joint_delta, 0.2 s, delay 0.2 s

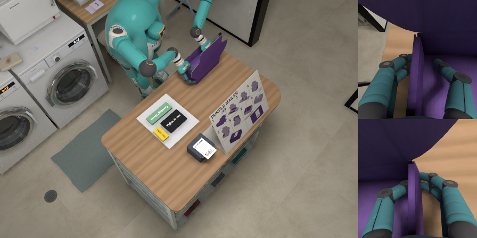R joints 97 50 -103 126 -144 77 39, 477 -120 914, 68 -4 -73, -22 -96 -15, 4, tips 0 -10 143, 12 10 144, -12 12 144. L joints 96 50 -102 116 -143 67 1, 526 116 908, 68 1 -74, -20 -96 -19, 32, tips 0 43 147, 12 -7 145, -12 -4 144. Torso joints 483. Base. Camera 1010 -1207 2575, -26 41 -87, 88 47 -4

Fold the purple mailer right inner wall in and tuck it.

R501488497497495519505496t500515492i500491496m500487494 L497487489488504509492503t500504501i500500500m500500500 T499 B500500500
